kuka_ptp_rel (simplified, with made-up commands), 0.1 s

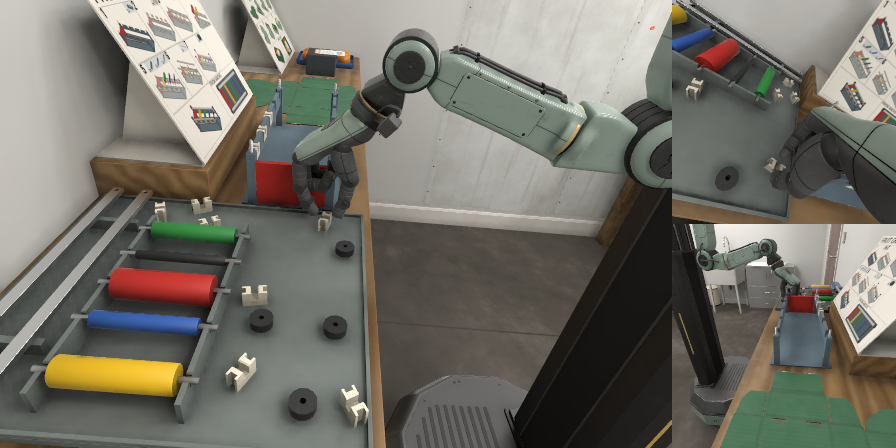R joints 12 -10 117 -2 -76 3, 475 -70 909, -10 3 -99, 96 -26 -10, 11, tips 20 35 148, 21 77 150, 8 52 90, -13 49 79. Torso joints 781. Base. Camera 485 516 1268, -4 -83 -55, -100 0 8

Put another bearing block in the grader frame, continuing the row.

PTP_REL {A1 0.07, A2 -0.17, A3 -0.98, A4 0.02, A5 1.16, A6 -0.03}
